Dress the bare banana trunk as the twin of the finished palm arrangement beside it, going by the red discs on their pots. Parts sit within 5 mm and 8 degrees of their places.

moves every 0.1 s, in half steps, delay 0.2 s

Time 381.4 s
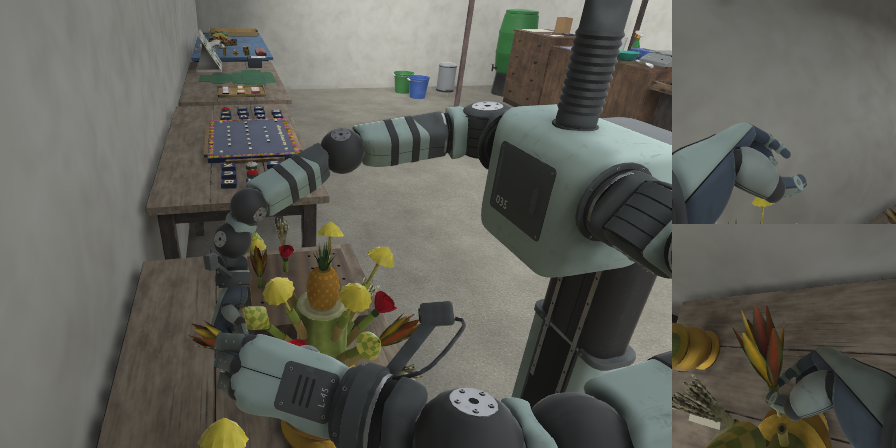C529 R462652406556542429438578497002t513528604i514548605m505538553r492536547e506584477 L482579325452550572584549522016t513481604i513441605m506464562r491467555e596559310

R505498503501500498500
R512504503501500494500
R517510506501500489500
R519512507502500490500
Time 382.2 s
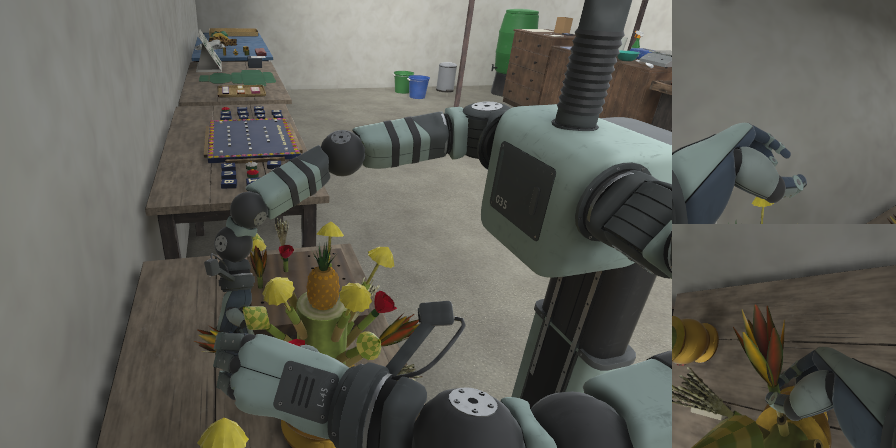C529 R465654407559539429443582498002t513528604i514548605m505538553r492536547e506585477 L482579325452550572584549522016t513481604i513441605m506464562r491467555e596559310

R512504503
hold
hold
R503498504t502508498i501493498r500501500
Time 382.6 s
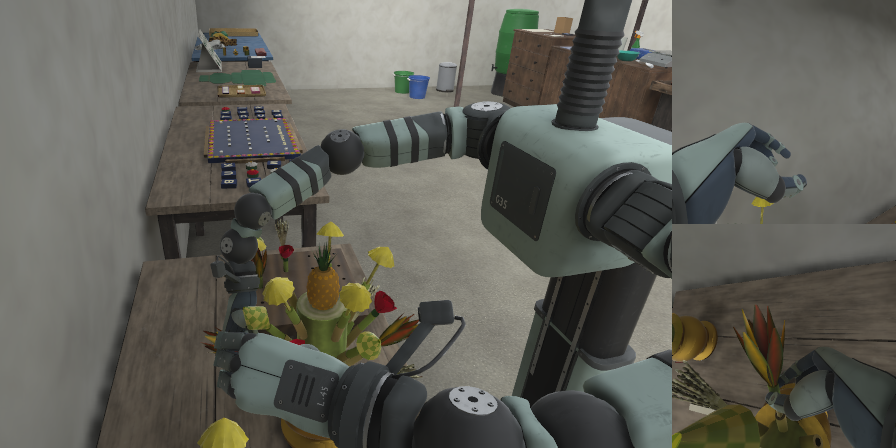C529 R467656407559539429443582498002t513528604i514548605m505538553r492536547e506586479 L482579326452550572584549522016t513481604i513441605m506464562r491467555e596559310

hold
hold
hold
R505498504
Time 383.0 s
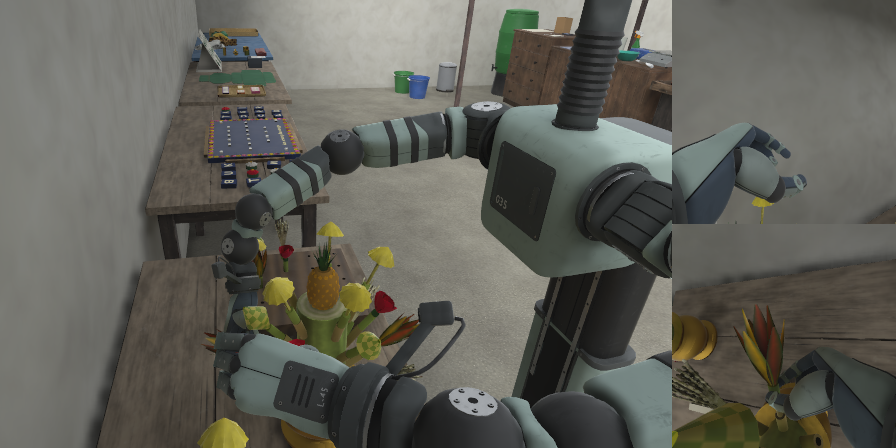C529 R467656407559539429443582498002t514529604i514548605m505538553r492536547e506586479 L482579325452550572584549522016t513481604i513441605m506464562r491467555e596559310

hold
hold
hold
R513506506
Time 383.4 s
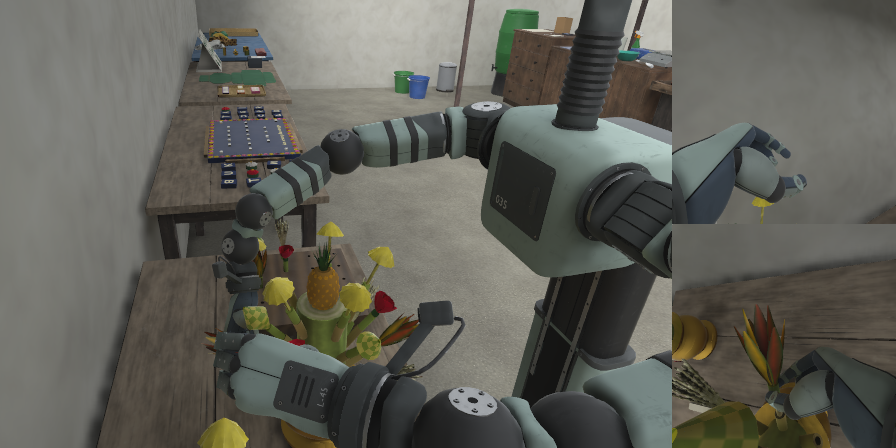C529 R467656407559539429443582498002t514529604i514548605m505538553r492537547e506586479 L482579326452550572584549522016t513481604i513441605m506464562r491467555e596559310

R523512507
R527514508
R525514508t500506498i500493498
R519510507t500502499i500498499
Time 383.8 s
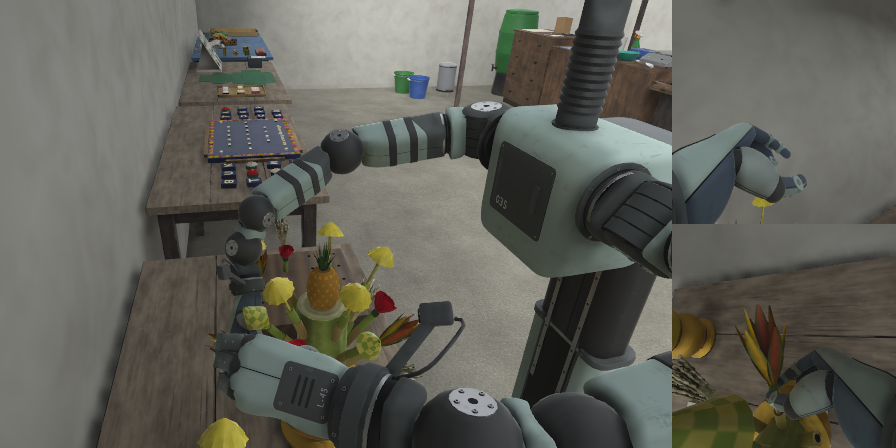C529 R470658408559539429443582498002t514529604i514548605m505538553r492537547e506587483 L482579325452550572584549522016t513481604i513441605m506464562r491467555e596559310

R511504505t500499500i500501500
hold
Rt500499500i500501500
Rt500499500i500501500
